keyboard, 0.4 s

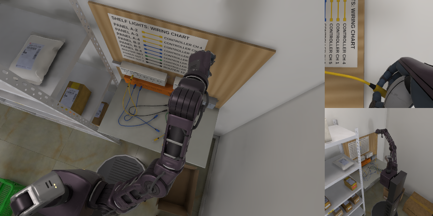R 141 444 290, 68 63 37, -24 -29 93, 2, tips 14 28 90, 15 48 91, 5 37 54, -9 35 48, -18 35 44. Base. Camera 1977, 1 94 33, 100 -1 0

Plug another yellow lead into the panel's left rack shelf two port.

> x2
